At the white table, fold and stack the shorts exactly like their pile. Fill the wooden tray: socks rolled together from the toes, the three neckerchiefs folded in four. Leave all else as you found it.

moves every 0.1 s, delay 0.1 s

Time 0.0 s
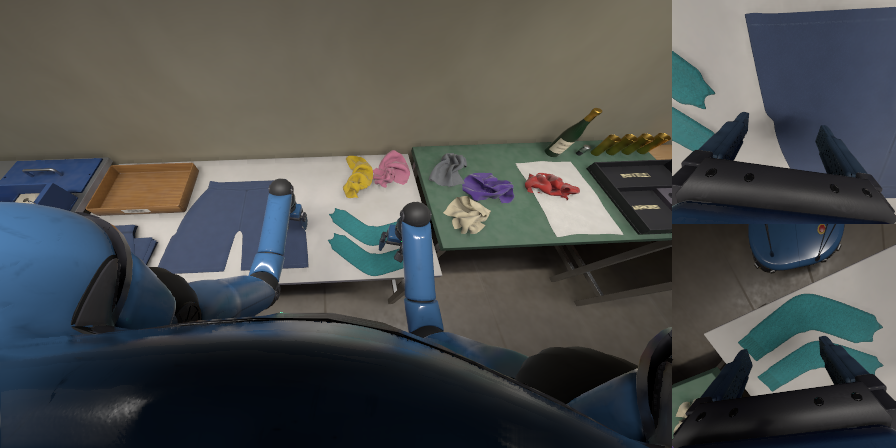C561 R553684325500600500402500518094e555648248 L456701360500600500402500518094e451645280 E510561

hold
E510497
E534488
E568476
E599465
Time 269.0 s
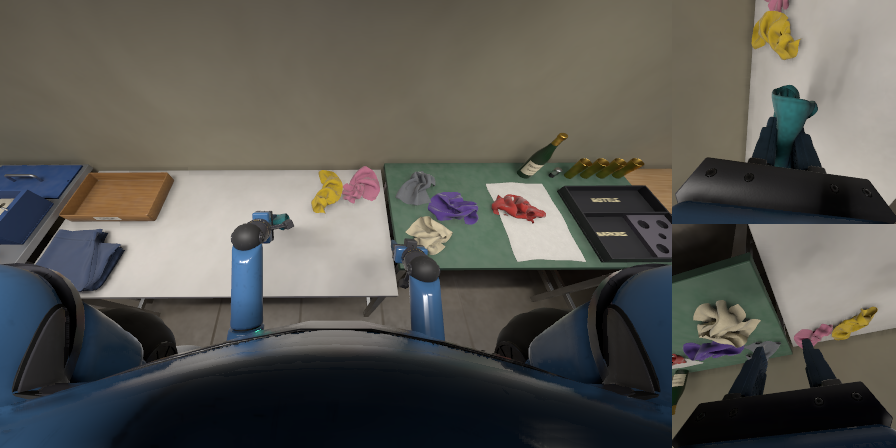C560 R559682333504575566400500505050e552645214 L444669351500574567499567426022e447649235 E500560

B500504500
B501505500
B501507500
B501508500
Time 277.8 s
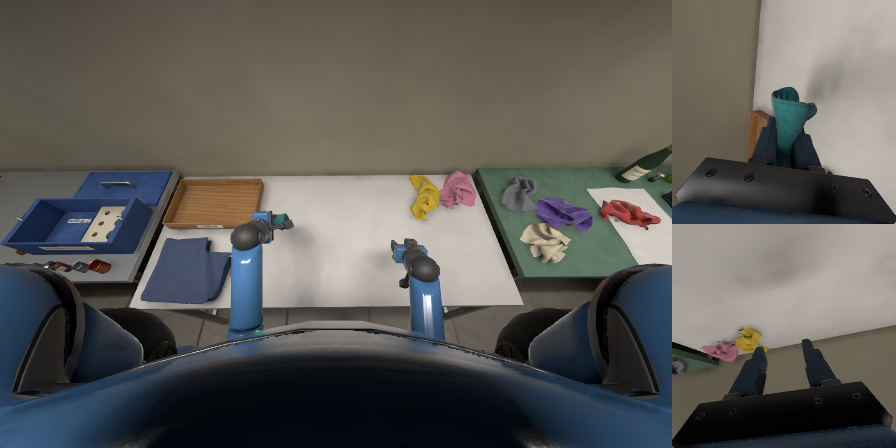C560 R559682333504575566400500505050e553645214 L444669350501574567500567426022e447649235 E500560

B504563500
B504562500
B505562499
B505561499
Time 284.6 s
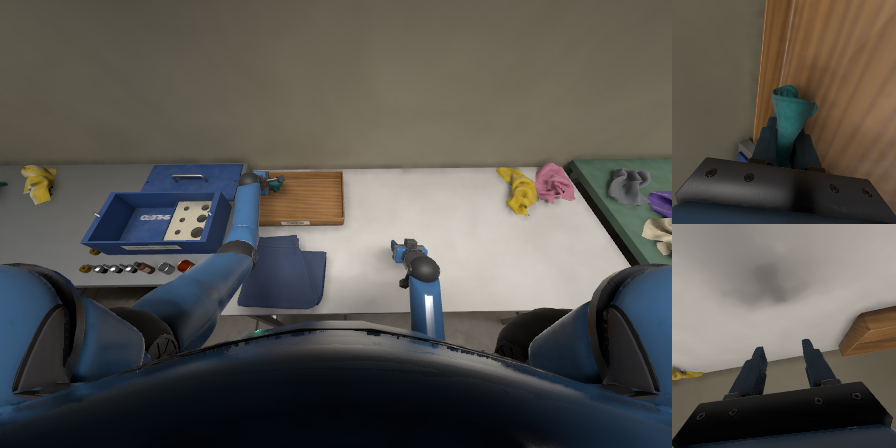C560 R559682333504575566400500505050e553645214 L426695413500577564500564423022e438630299 E500560

L500511497
L500510496
L500509496
L500508496
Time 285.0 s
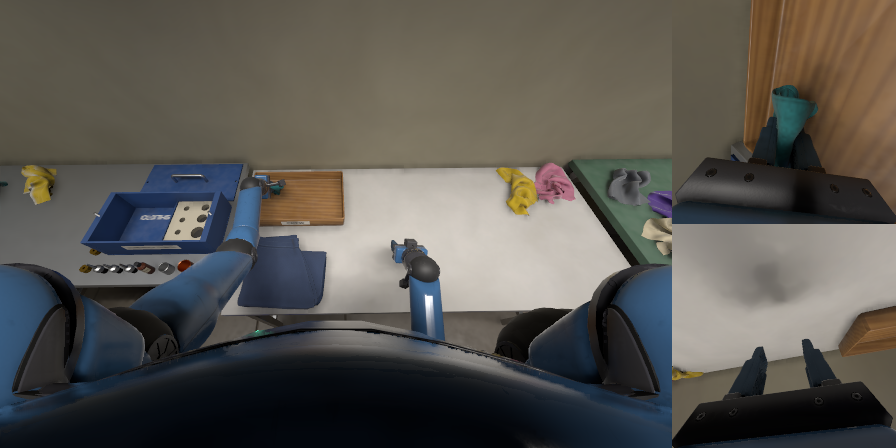C560 R559682333504575566400500505050e553645214 L426699412500577564500564423022e438630299 E500560

L500508494
L500508492
L500507491
L500506491
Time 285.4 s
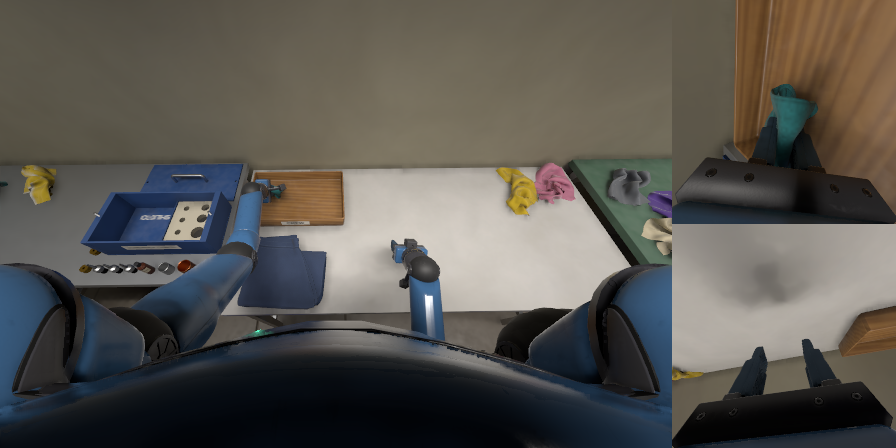C560 R559682333504575566400500505050e553645214 L426702410500577564500564423022e438631298 E500560

L501506491
L500505492
L500504493
L500502495
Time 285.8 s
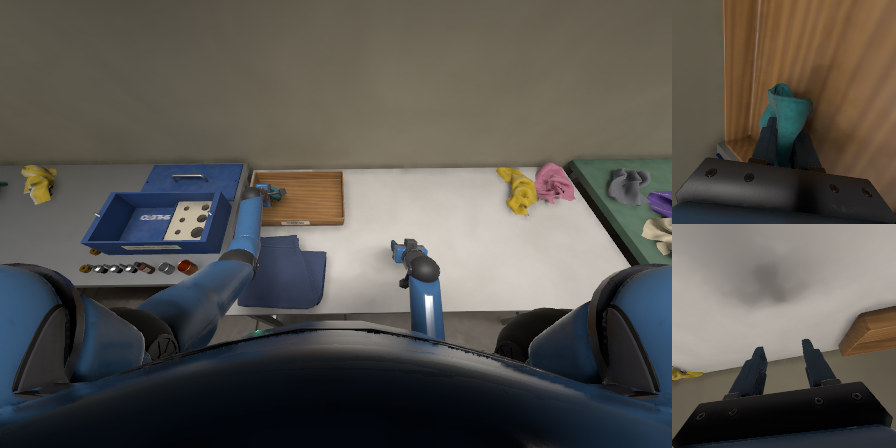C560 R559682333504575566400500505050e553645214 L426705406500576564500564424022e438634293 E500560

hold
L500501499
hold
hold
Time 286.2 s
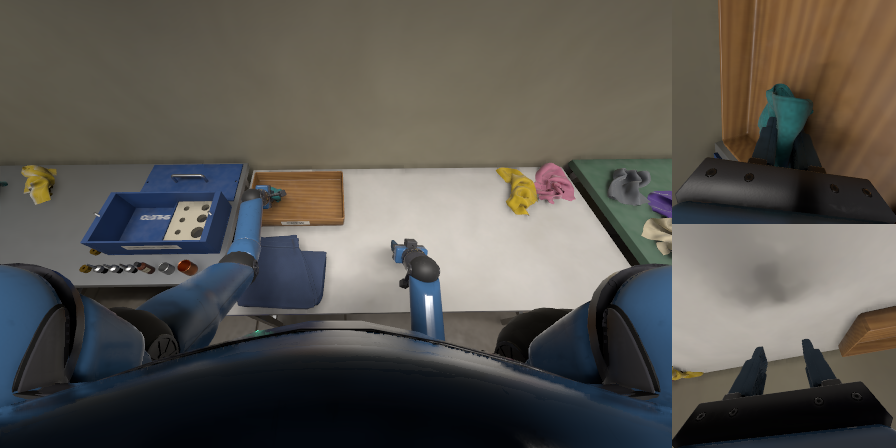C560 R559682333504575566400500505050e553645214 L426705405500576564500564424022e438635293 E500560

hold
L500499498500500500490
L500497497500500500496
L500497497
L500497497500500500506
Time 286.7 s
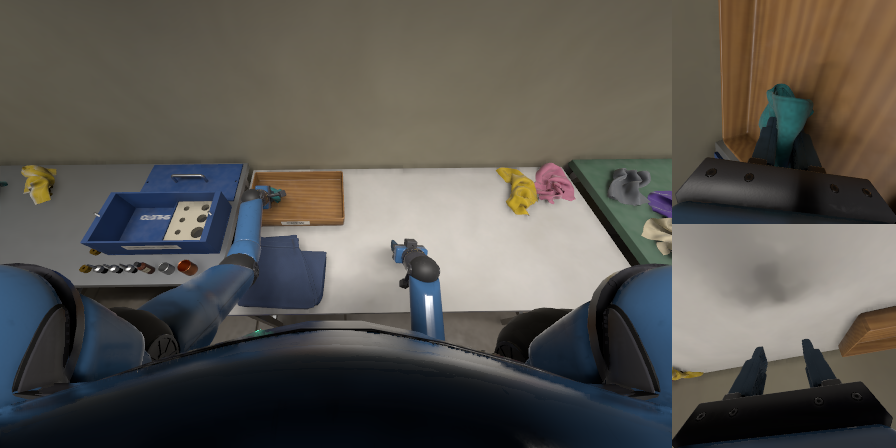C560 R559682333504575566400500505050e553645214 L426705404500576564500564424022e439635291 E500560

L500497497
L500498497500500500515
L500498497
L500497496500500500509
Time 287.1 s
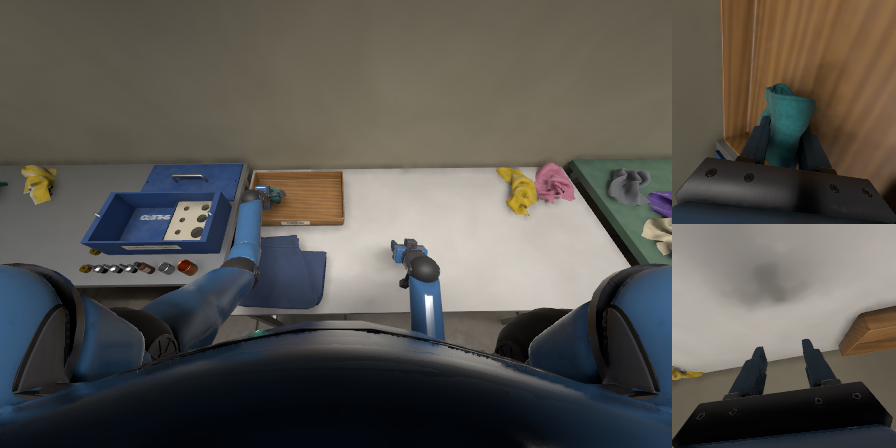C560 R559682333504575566400500505050e553645214 L426704403500576564500564424038e439637289 E500560

L500497496
L500497497500500500509
L500497497
L500497497500500500509
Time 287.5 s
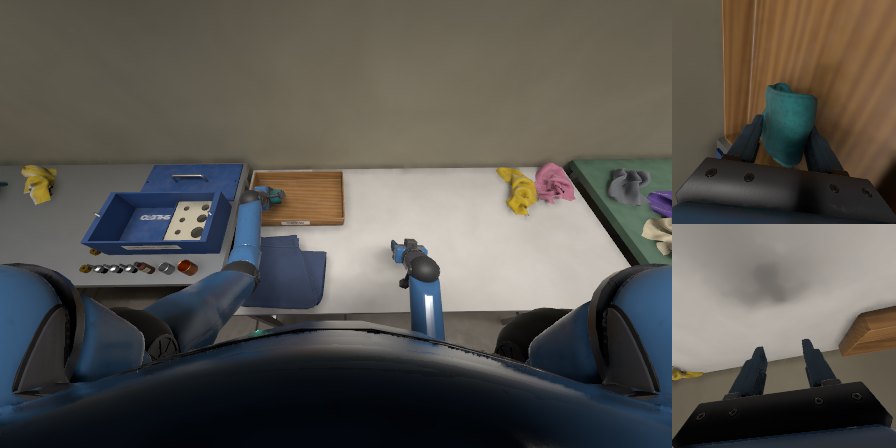C560 R559682333504575566400500505050e553645214 L426702401500576564500564424056e439638287 E500560

L500498497
L500498497500500500510
L500497497
L500497497
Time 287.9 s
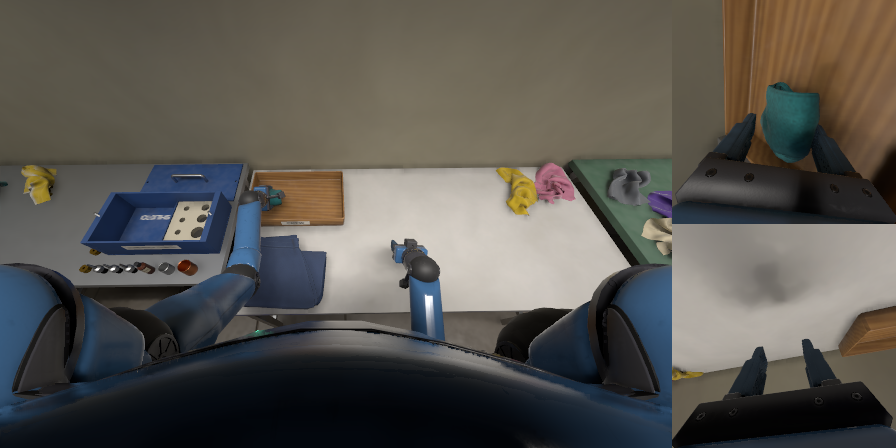C560 R559682333504575566400500505050e553645214 L426702400500577564500564423075e439639285 E500560

L500495497
L500494497
L500490497
L500486496
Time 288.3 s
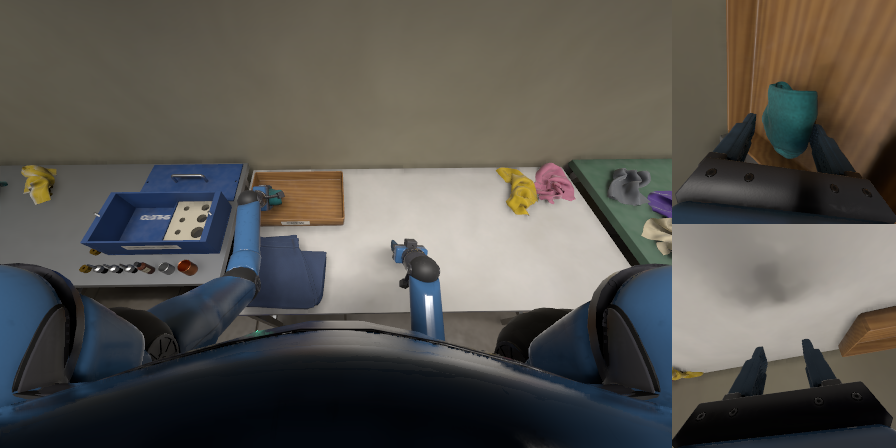C560 R559682333504575566400500505050e553645214 L426699399500577564500564423075e440640283 E500560

L499484495
L500484494
L501482493
L502480492
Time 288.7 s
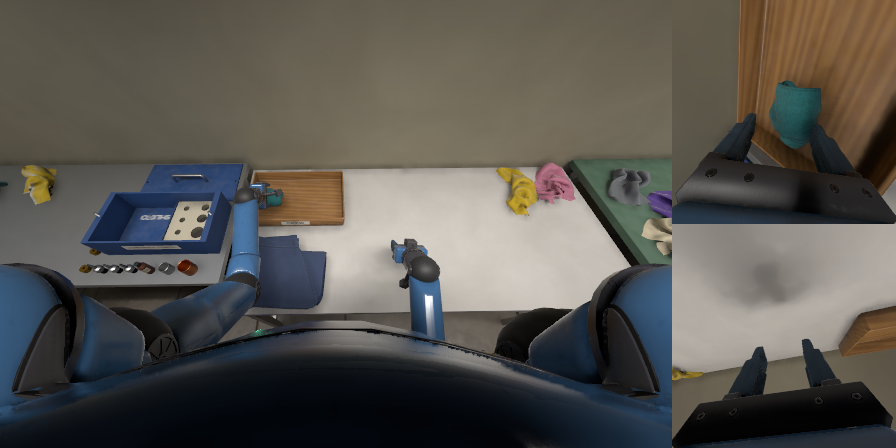C560 R559682333504575566400500505050e553645214 L426692396500577564500564423075e440641281 E500560

L503478490
L503476490
L504477490
L504480490
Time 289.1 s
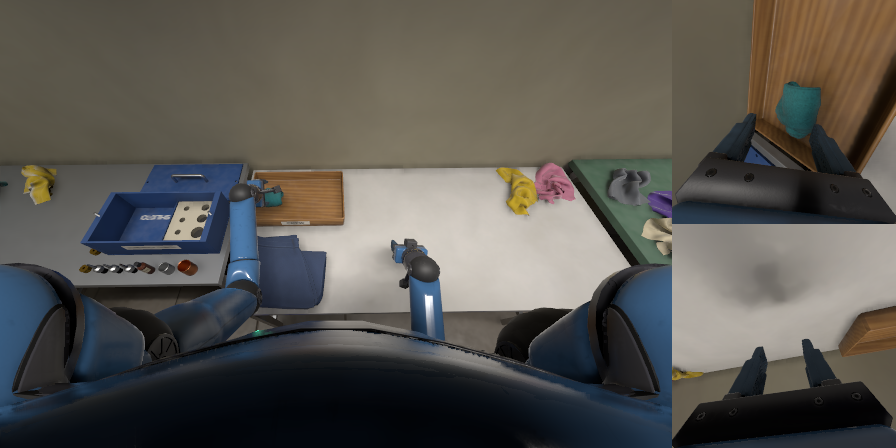C560 R559682333504575566400500505050e553645214 L427682392500576564500564424075e441643276 E500560

L503484493
L502490496
L501495498
hold
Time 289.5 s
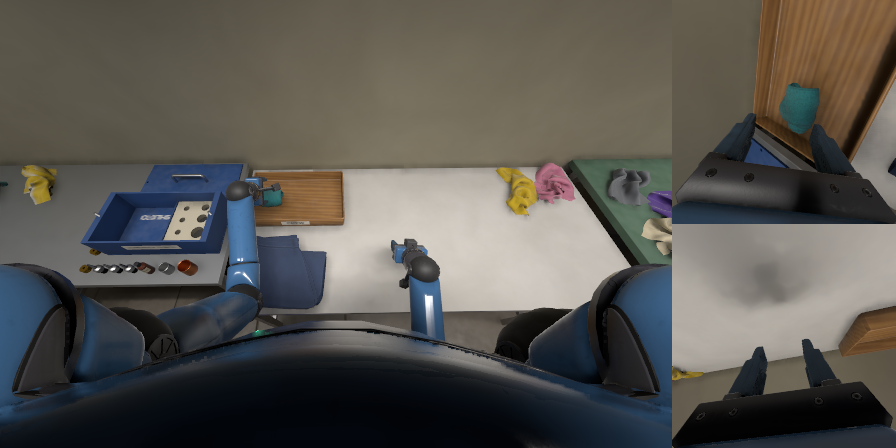C560 R559682333504575566400500505050e553645214 L428676389500577564500564423075e441644274 E500560

hold
L501498496500505504500
L502497492501510509497
L502496489501511511500
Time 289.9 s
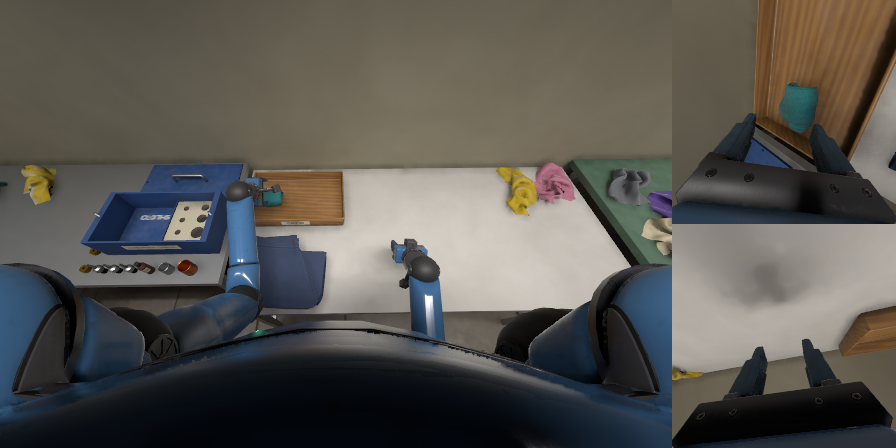C560 R559682333504575566400500505050e553645214 L429676387500576565490564424075e442645272 E500560

L502496488500511511500
L502496487500512511500
L503496486501512510500
L503495484501512510500
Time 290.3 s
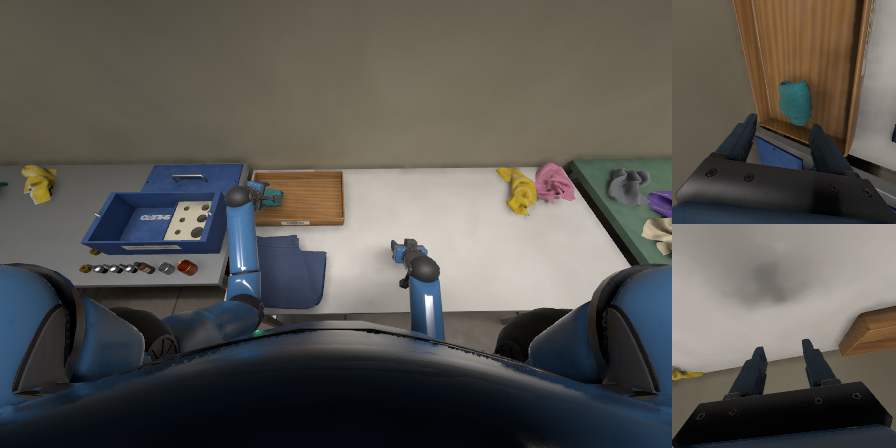C560 R559682333504575566400500505050e553645214 L430674382499575566467562429072e443647266 E500560

L503494483501512511497
L503494483501511511500
L503495483500511510500
L503494482500512510500
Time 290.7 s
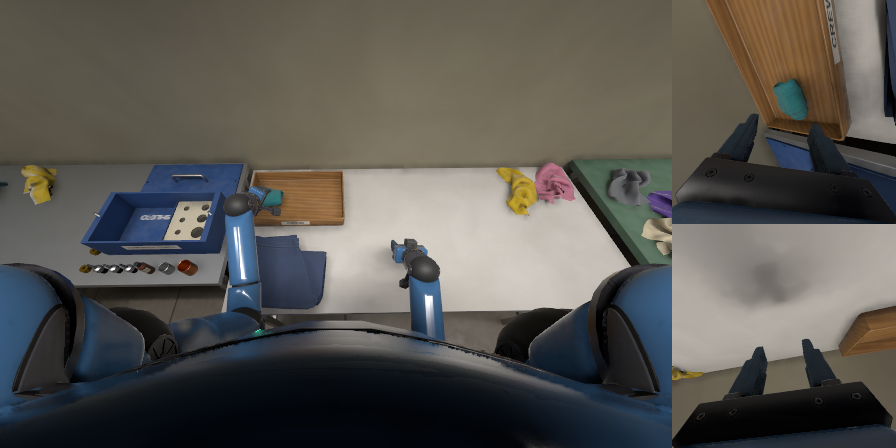C560 R559682333504575566400500505050e553645214 L431672374498575567445555437069e444648259 E500560

L503494481501512511500
L503494481501511511500
L504494481500511511496
L504494481500512510500
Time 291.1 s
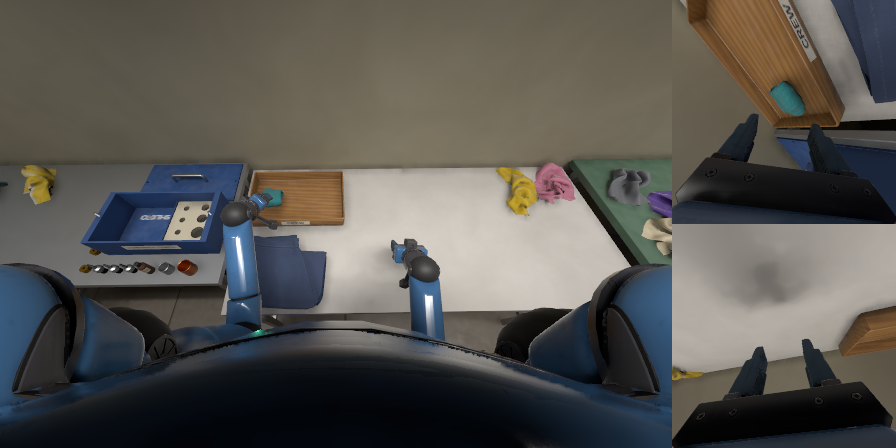C560 R559682333504575566400500505050e553645214 L433669366498574568426545449069e445649251 E500560

L503494482501512510495
L502494482501511511500
L503495482501511511500
L504495483500512510500
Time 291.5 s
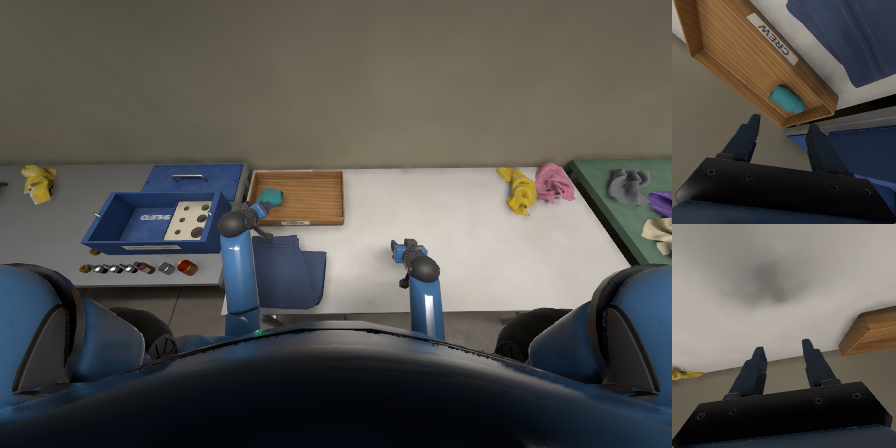C560 R559682333504575566400500505050e553645214 L434666358498572569412532464064e447650242 E500560

L503494484500512510500
L502495484501511511500
L502496485501511511497
L503496486500511510500
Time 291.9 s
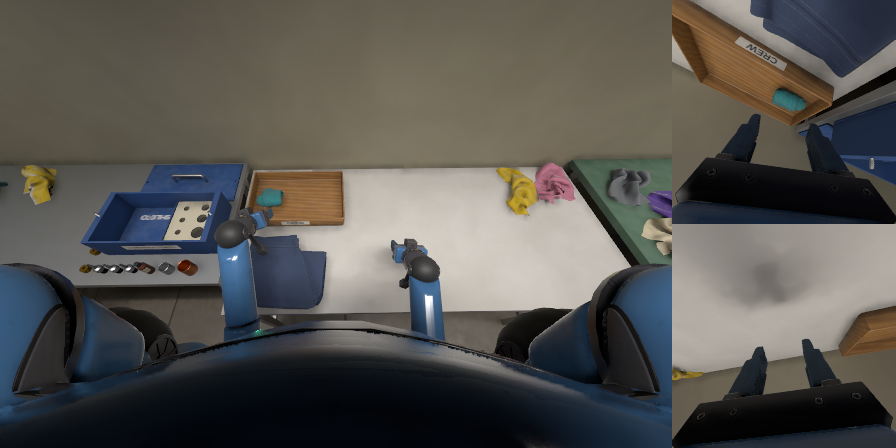C560 R559682333504575566400500505050e553645214 L435664351499572570403517481061e448649235 E500560

L503496488500511510500
L502496490501512511500
L501497491501511510500
L501498494500507506500
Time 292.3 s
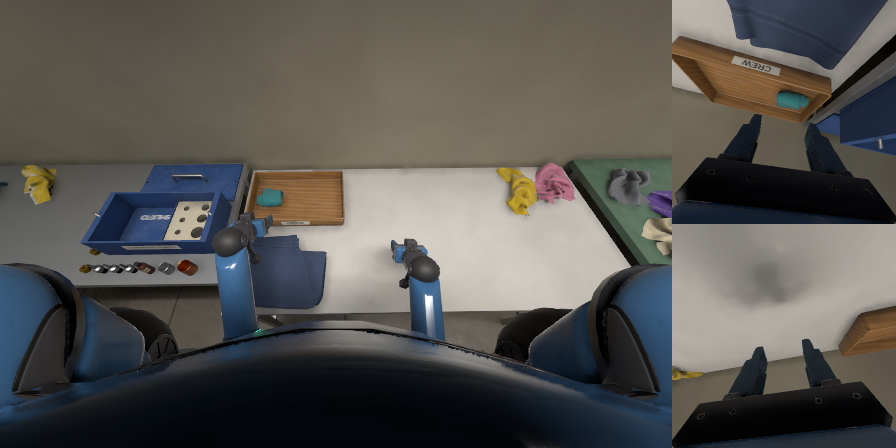C560 R559682333504575566400500505050e553645214 L436663346500571571400503496061e448649232 E500560

hold
L500500500500500500500
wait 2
B500497500
L500500500 B500493500
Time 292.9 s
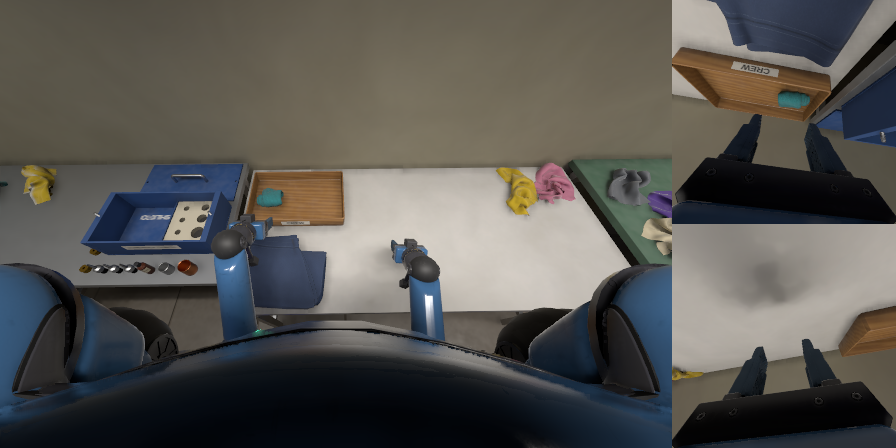C560 R559682333504575566400500505050e553645214 L436662345500571571400500500061e449649230 E500560

B500488500
B500484499
B500479499
B500474499
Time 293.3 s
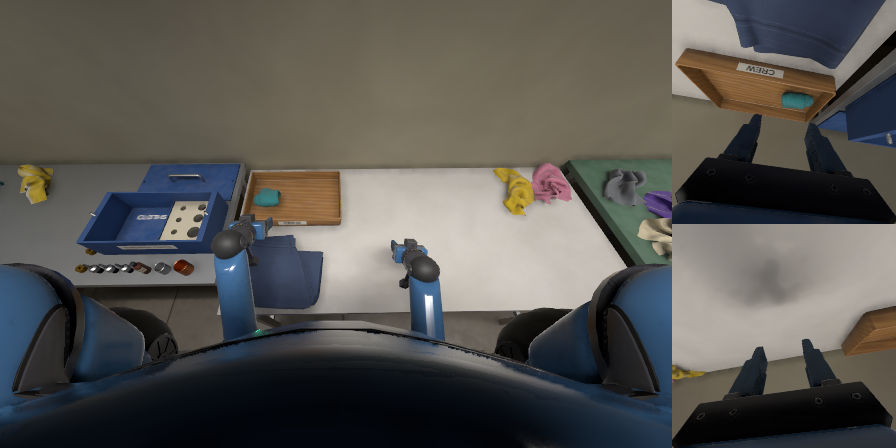C560 R560682333504575566400500505050e555645214 L436663346500571571400500500061e451649230 E500560

B500470500
B500466500
B500462499
B500458498
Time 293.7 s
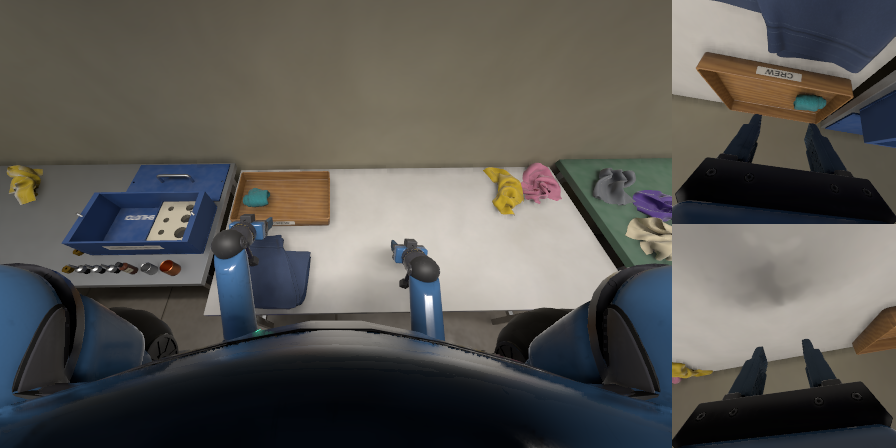C560 R560682333504575566400500505050e553645214 L436663346500571571400500500061e449649230 E500560

B501455499
B501452499
B500449499
B500446499
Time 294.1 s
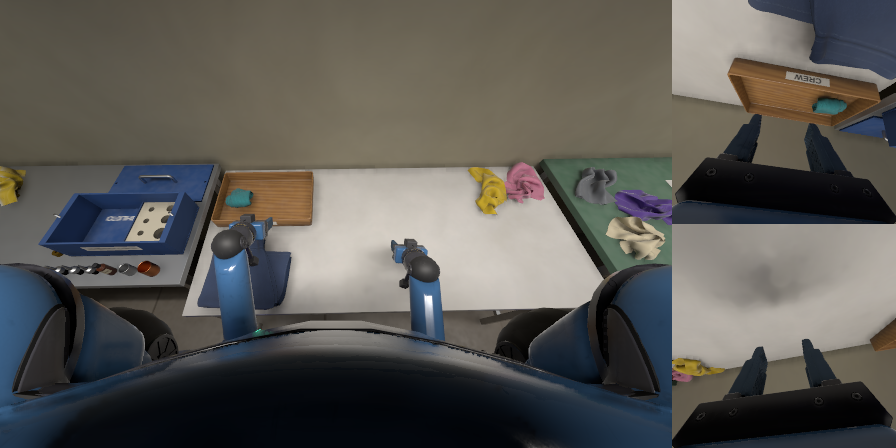C560 R559682333504575566400500505050e553645214 L436663346500571571400500500061e449649230 E500560

B500444499
B500442498
B500441498
B500440498
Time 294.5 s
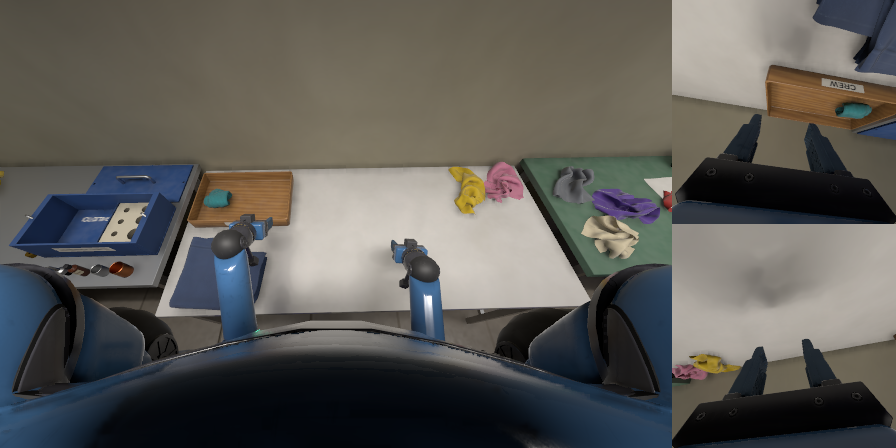C560 R559682333504575566400500505050e556645214 L436662346500571571400500500061e452649230 E500560

B500439499
B501438499
B501438498
B500439498
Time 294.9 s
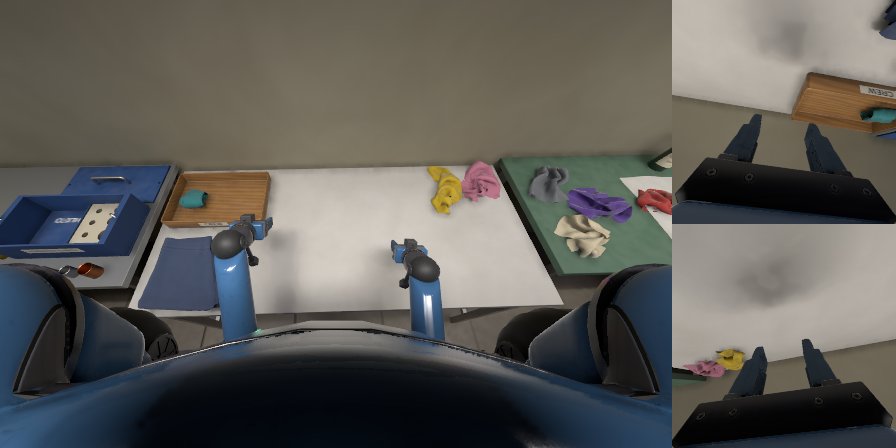C560 R559682333504575566400500505050e556645214 L436662346500571571400500500061e452649230 E500560

B500440499
B500441499
B500443498
B500445498
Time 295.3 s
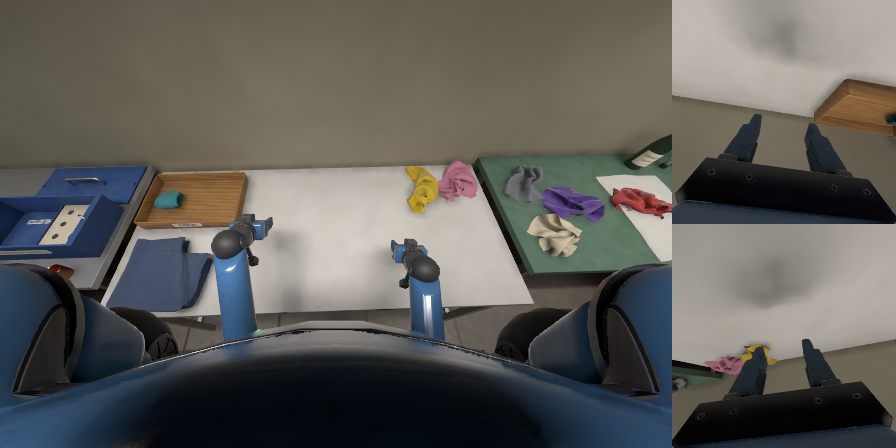C560 R559682333504575566400500505050e556645214 L436662346500571571400500500061e452649230 E500560

B500447499
B500449499
B501452499
B501455499
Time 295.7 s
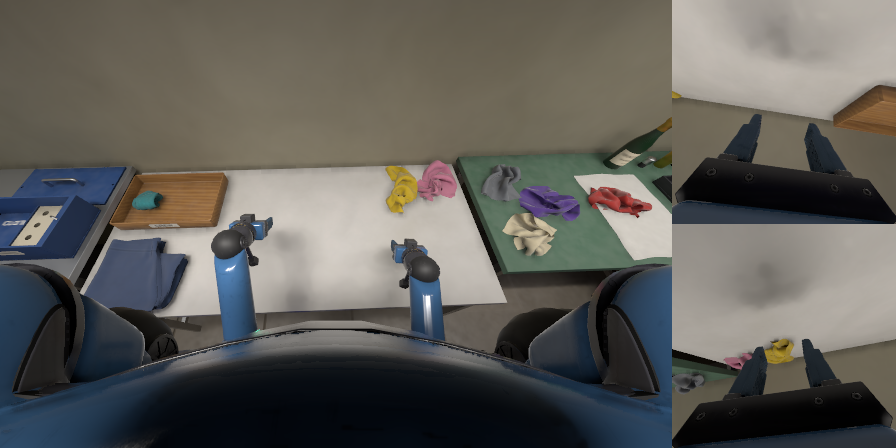C560 R559682333504575566400500505050e555645214 L436662346500571571400500500061e451649230 E500560

B500459499
B500463499
B500467499
B500471499
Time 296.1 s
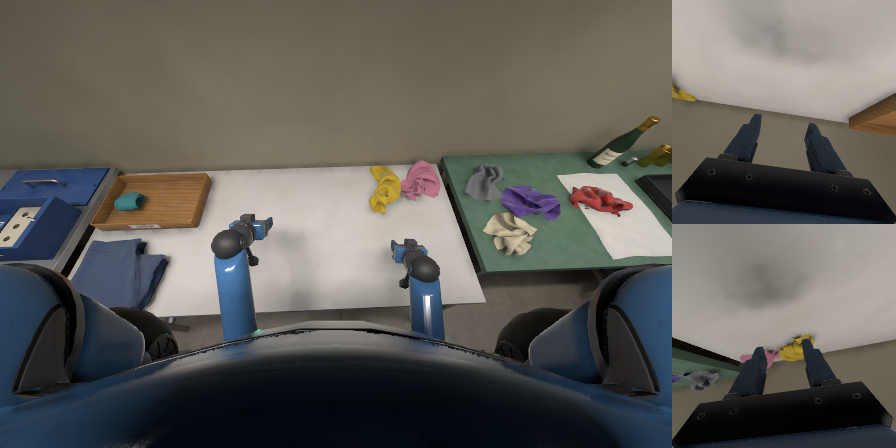C560 R559682333503575566400500505050e554645214 L436662346500571571400500500061e450649230 E500560

B500475499
B500480500
B500485500
B500489500
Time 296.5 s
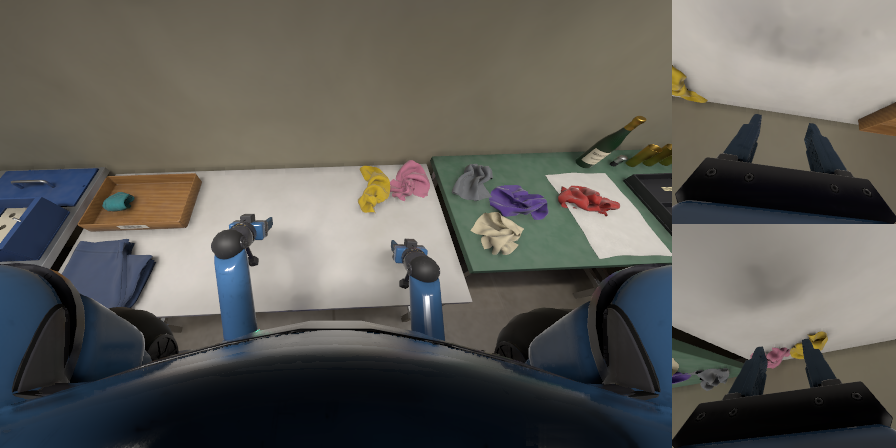C560 R559682333503575566400500505050e553645214 L436662346500571571400500500061e449649230 E500560

B500494500
hold
hold
R497500506499500500500
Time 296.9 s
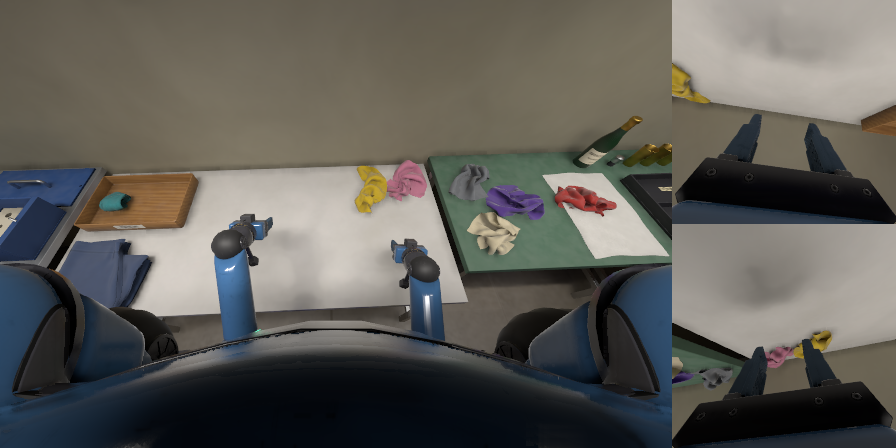C560 R559682333504575566400500505050e552645214 L436662346500571571400500500061e448649230 E500560

R496500513497499500503
R495500518496498500500
R494500521496499500500
R492501523496499500500
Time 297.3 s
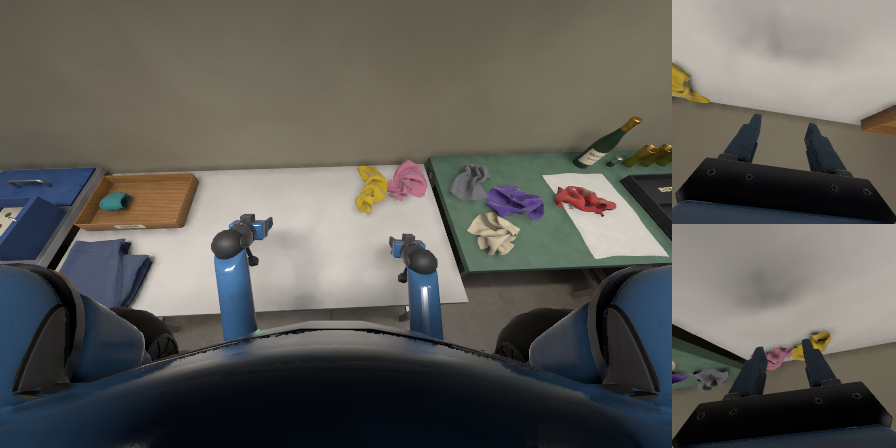C560 R557682339503577563400500504053e554648224 L436662346500571571400500500061e449649230 E500560

R491500525497499500500
R491500526497499500500
R491500527496499500500
R491500528496498500503
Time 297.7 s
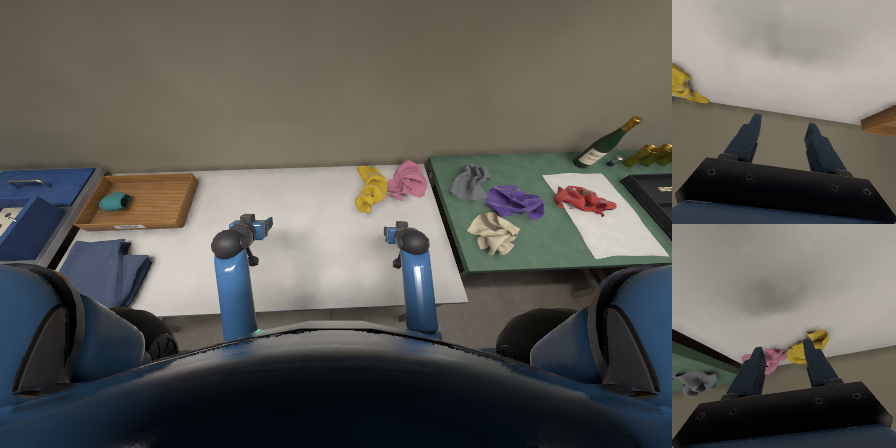C560 R554683350502581559400501502053e555650239 L436662346500571571400500500061e449649230 E500560

R491500528497498500504
R491500528497499500500
R491500528496499500505
R491500527496499500500
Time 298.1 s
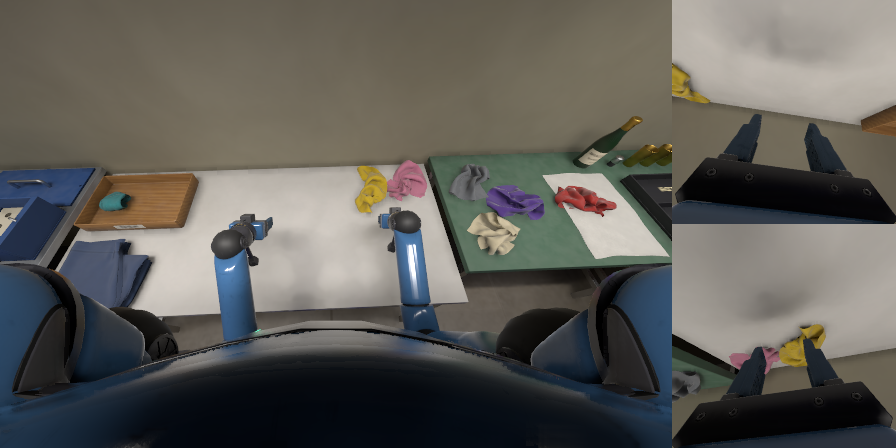C560 R550683362501584555400501500058e554649254 L436662346500571571400500500061e449649230 E500560

R491500525497499500500
R492500523497499500500
R494500521497499500500
R494500518497499501500
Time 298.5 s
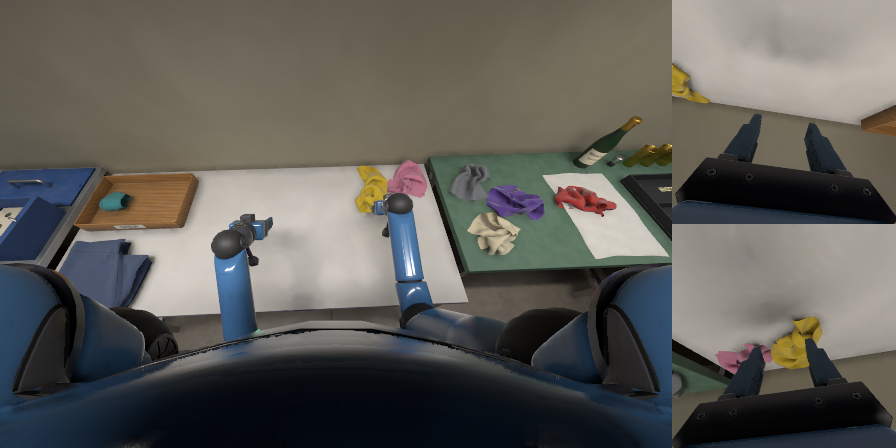C560 R546684373500587550400501499058e552646267 L436663346500571571400500500061e449649230 E500560

R495500514497498501503
R497499508498499500500
hold
hold
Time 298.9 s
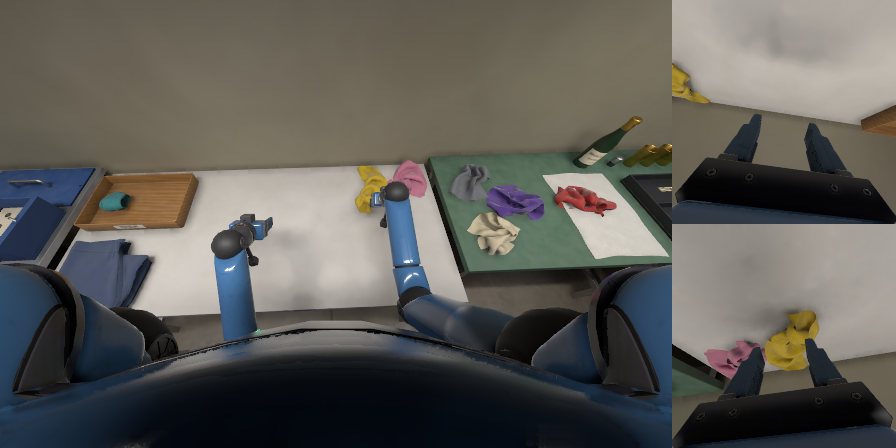C560 R544684378499588547400500497058e552645272 L436663345500571571400500500061e449649230 E500560

hold
hold
hold
R499503501497498500495
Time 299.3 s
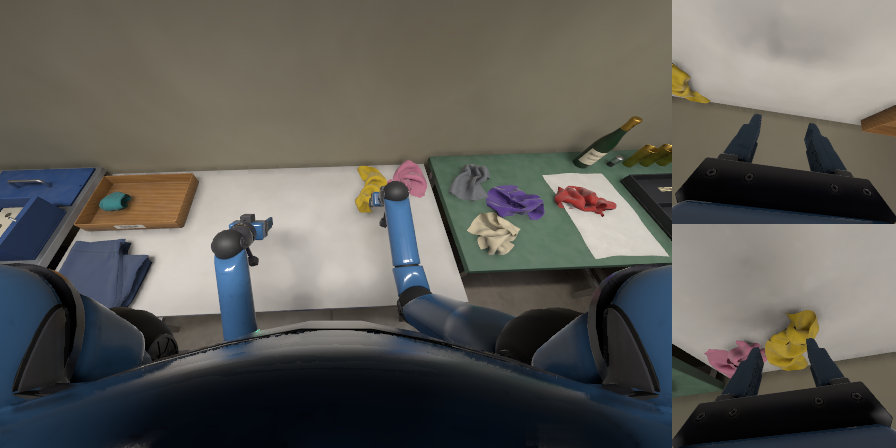C560 R544683378499588547400500497061e552645272 L436662346500571571400500500061e449649230 E500560

R498507503495497500492
R496511506495497499500
R494516507495496499488
R493520508495496499500
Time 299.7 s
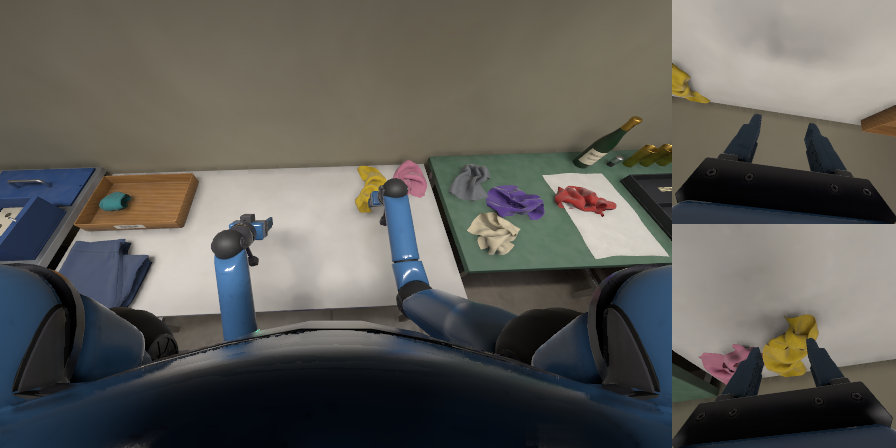C560 R543687380498591542400501494061e552643276 L436662346500571571400500500061e449649230 E500560

R493522508494496500494
R493523508494496500500
R494522508495497499497
R495520507495497499500
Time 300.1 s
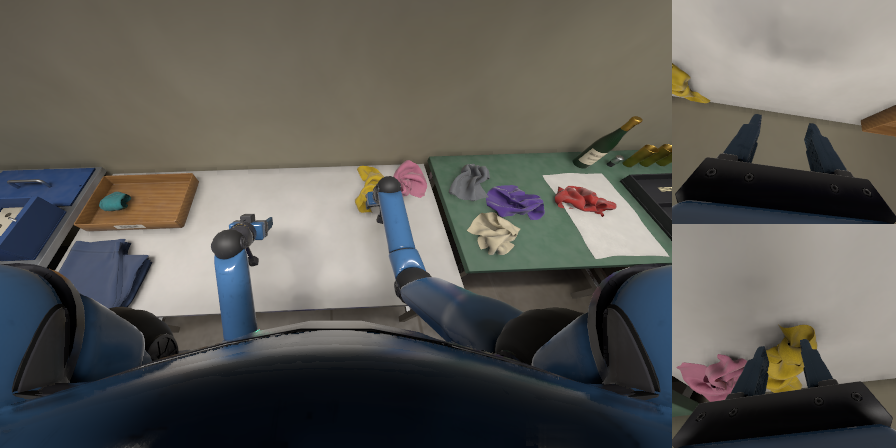C560 R540698384496594533401501487042e550638286 L436662346500571571400500500061e449649230 E500560

R497518506495497500500
R499516505497498500500
R500514503
R500513502
